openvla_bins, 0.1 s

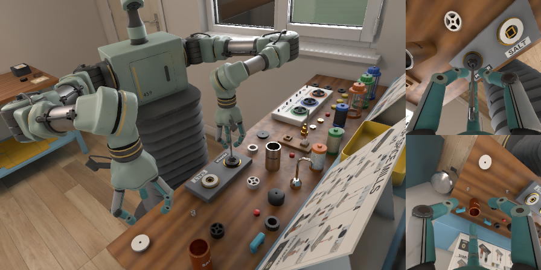R -123 156 587, 12 82 56, 66 -49 57, 64, tips 0 -40 146, 34 20 147, -34 20 147. L 96 27 942, 12 83 54, -79 41 -45, 22, tips 0 19 146, 16 -9 147, -16 -10 146. Base. Camera 680, -11 -82 -56

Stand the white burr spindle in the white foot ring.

128 128 128 128 128 128 115 128 128 128 128 128 128 128 128 128 128 125 126 128 128 128 39 128 128 128 128 128 128 128 128 128 128 128 128
